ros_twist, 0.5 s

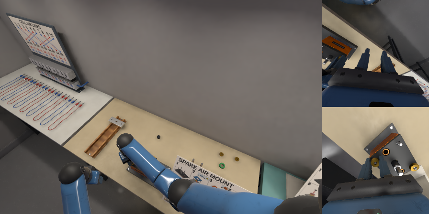R 460 114 936, 0 0 -100, 42 -91 0, 24. L 360 274 1001, 18 -3 -98, 11 99 -1, 34. Base. Camera 109 -8 1765, 67 -7 -74, -11 -99 0

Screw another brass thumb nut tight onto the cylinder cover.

right_twist: {linear: {x: -0.001, y: -0.001, z: -0.002}, angular: {x: 0.00, y: 0.00, z: -1.36}}
right_gripper: {position: 0.014}
left_twist: {linear: {x: 0.000, y: 0.000, z: 0.000}, angular: {x: 0.00, y: 0.00, z: 0.00}}
left_gripper: {position: 0.034}
cmd_vel: {linear: {x: 0.000, y: 0.000}, angular: {z: 0.000}}
